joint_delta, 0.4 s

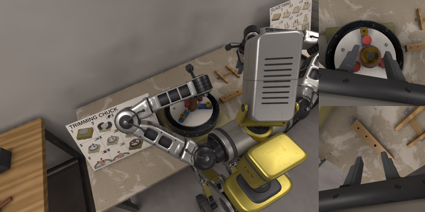R joints 136 55 -115 111 -62 94 -9, 378 -244 223, 0 0 -100, 87 -49 0, 38. L joints 121 42 -74 135 -82 91 78, 333 87 283, 56 -19 -81, -32 -95 0, 51. Torso joints 239. Base. Camera -109 385 895, 57 -16 -80, -42 -90 -12

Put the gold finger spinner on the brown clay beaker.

R500500500500500500499500 L529473501354564576449500 B500500500
